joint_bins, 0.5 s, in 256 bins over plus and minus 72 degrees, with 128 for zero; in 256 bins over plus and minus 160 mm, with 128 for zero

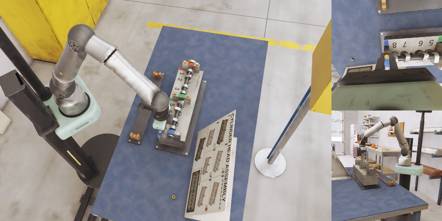R joints 38 27 -25 101 13 55 -19, 315 -424 182, 0 0 -100, 75 66 0, 12. Torso joints 575. Base. Camera 64 -971 1347, 23 46 -86, 83 -55 -7

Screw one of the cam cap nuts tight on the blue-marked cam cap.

110 133 104 128 143 131 227 0 128 128 128 128
